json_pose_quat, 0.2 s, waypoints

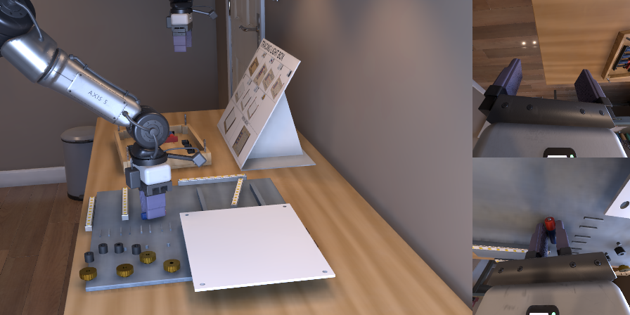R 302 -455 25, 0 0 -100, 55 -84 0, 17. L 223 405 230, 0 0 -100, 0 -100 0, 94. Base. Camera 595 -1625 521, -10 95 -31, 100 9 -3
{"right": {"position": [0.302, -0.455, 0.025], "rotation": [0.001, -0.958, -0.287, -0.002], "gripper": 0.017}, "left": {"position": [0.223, 0.405, 0.230], "rotation": [0.002, -1.000, -0.002, 0.000], "gripper": 0.094}, "base": [0.000, 0.000, 0.000]}

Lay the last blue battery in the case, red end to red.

{"right": {"rotation": [0.000, -0.958, -0.286, -0.001], "gripper": 0.000}}
